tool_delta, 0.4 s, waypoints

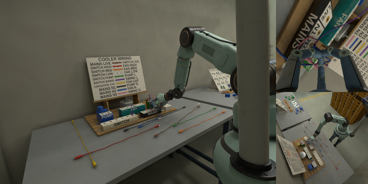R 90 338 1043, -66 48 57, -34 -87 35, 0, tips 0 -8 131, 7 1 135, -8 1 135. Base. Camera 1227, -1 22 98, 100 6 0

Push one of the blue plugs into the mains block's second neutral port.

R500491505500500500509t500511492i477490479m523490480 B500500500
